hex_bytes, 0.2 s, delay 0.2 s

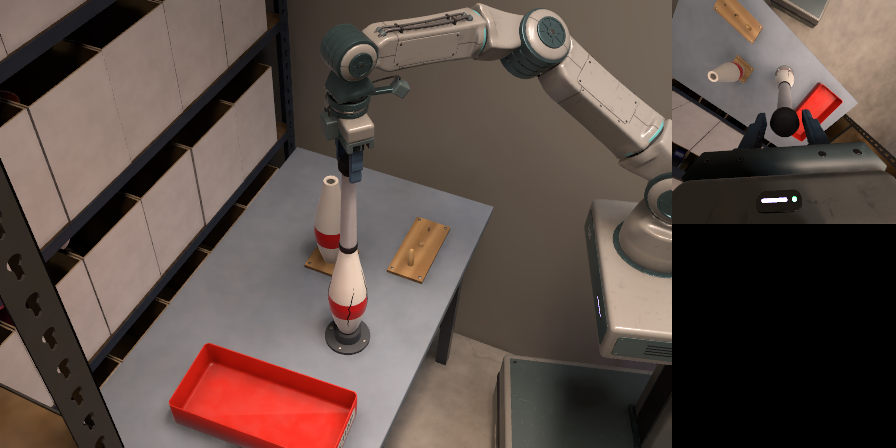R 17 829 971, 1 100 1, 35 0 -94, 51. Base. Camera 1325, 0 71 71, 100 1 0

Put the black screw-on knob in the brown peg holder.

8047FE8008008019D38AC800800800
